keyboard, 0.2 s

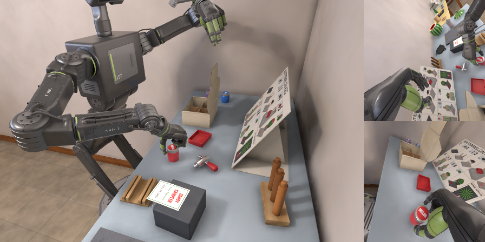R -60 514 672, -9 99 12, 82 0 58, 38, tips 15 10 125, 15 84 126, 6 43 74, -10 40 66, -22 39 60. L 112 166 857, 30 95 -3, -18 9 98, 22, tips 15 -28 124, 24 -65 125, 6 -65 125, -10 -40 66, -21 -39 59. Base. Camera 571, -3 51 86, 100 5 0

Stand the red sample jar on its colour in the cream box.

R> f1
